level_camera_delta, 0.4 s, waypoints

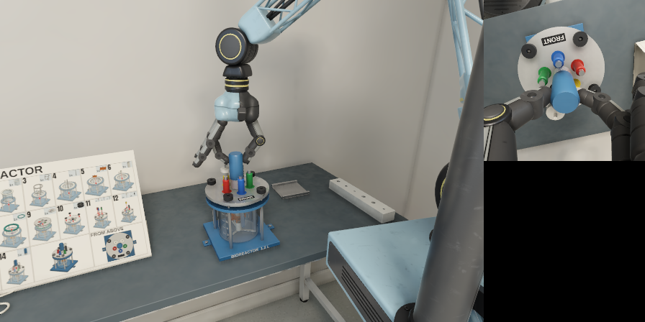R -27 280 745, -6 100 0, -99 -6 -10, 30, tips 0 -27 174, 30 103 173, 0 26 176, -30 101 174. Base. Camera 535, -1 37 93, 100 4 0

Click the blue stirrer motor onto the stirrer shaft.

R499507499500500500485t500535483i500505497m500447470r500506495 B500500500
